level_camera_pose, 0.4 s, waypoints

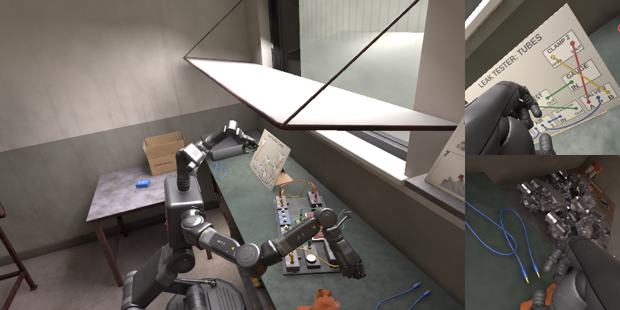R 308 875 754, -1 100 0, 51 1 -86, 14, tips 17 27 107, 17 67 108, 6 44 74, -10 40 66, -22 39 60. L 14 784 1666, -2 100 4, -91 0 -41, 13, tips 17 -27 106, 17 -67 108, 6 -43 74, -10 -40 66, -21 -39 60. Base. Camera 1025, -6 42 90, 99 13 0
R577719438499600500551501414014t500500500i500500500m500500500r500500500l500500500 L504696667498600504409500459013t500500500i500500500m500500500r500500500l500500500 B500500500

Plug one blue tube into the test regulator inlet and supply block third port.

R578736430507600506520505402014t500499501m500500499l500501500 Lt500501500
